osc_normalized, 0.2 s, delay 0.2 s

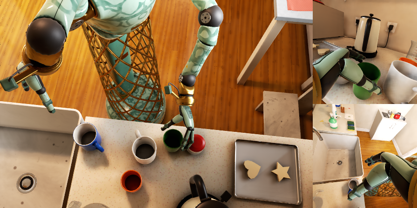R 280 -364 1329, 34 -29 -89, -94 -14 -31, 81, tips 13 -10 103, 18 89 104, 3 90 105. L 465 -125 957, 10 -84 -53, -99 -5 -11, 81, tips 13 8 104, 18 -86 105, 3 -87 105. Camera 612 -314 1880, -28 22 -93, 63 78 0

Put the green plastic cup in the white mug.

[0.000, 0.003, 0.001, 0.000, 0.000, 0.000, -1.00, 0.000, 0.000, 0.000, 0.000, 0.000, 0.000, 0.000, 0.000, 0.000, 0.000, 0.002, -0.003, 0.000, 0.000, 0.000, -0.73, 0.000, -0.057, -0.002, 0.000, 0.041, 0.002, 0.000, 0.049, 0.000]
